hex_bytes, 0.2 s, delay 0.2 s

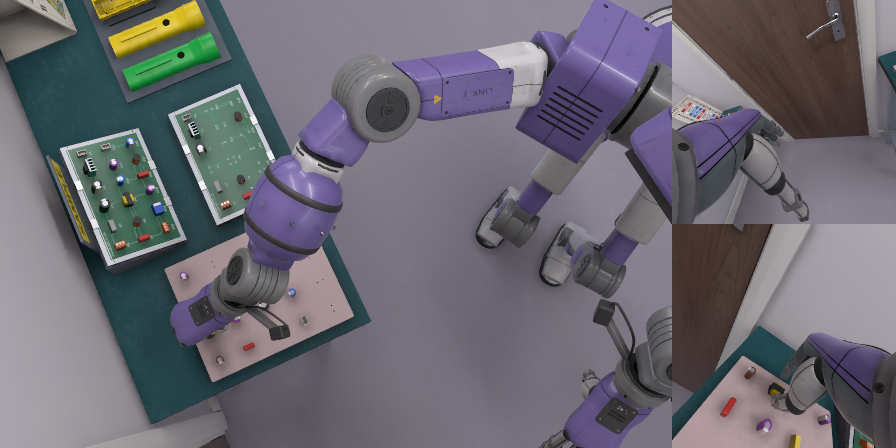R -185 1223 83, -4 100 -2, -91 -4 -42, 14, tips 15 26 125, 15 68 126, 7 44 74, -10 40 66. L 327 1027 -41, 1 100 0, 53 0 85, 96, tips 15 12 123, 21 -106 124, 4 -106 125, -13 -107 122. Base. Camera 2048, 2 98 21, 100 -2 0

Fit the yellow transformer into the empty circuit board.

8007FE81D80C7FB802D9F800800800800800800800800800800800800800800800800800800000800800800800800800800800800800800800800800800
